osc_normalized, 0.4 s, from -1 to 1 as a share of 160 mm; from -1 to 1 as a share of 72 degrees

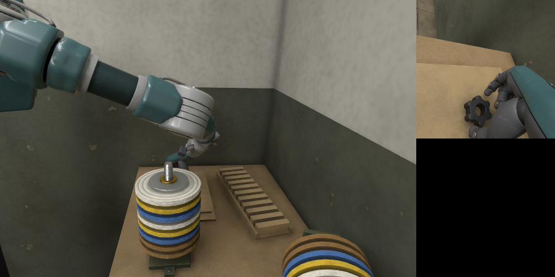R 479 67 34, -1 0 -100, -48 88 1, 36, tips 15 12 124, 15 82 125, 6 44 74, -10 41 66, -22 39 60. Base. Camera 135 -718 527, 48 80 -36, 86 -50 4

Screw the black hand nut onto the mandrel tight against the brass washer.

[0.006, 0.001, -0.042, 0.000, 0.000, 0.000, 0.27, 0.000, 0.000, 0.000, 0.000, 0.000, 0.000, 0.000, 0.000, 0.000, 0.000, 0.000, 0.000, 0.000, 0.000, 0.000, 0.000, 0.000, 0.000]
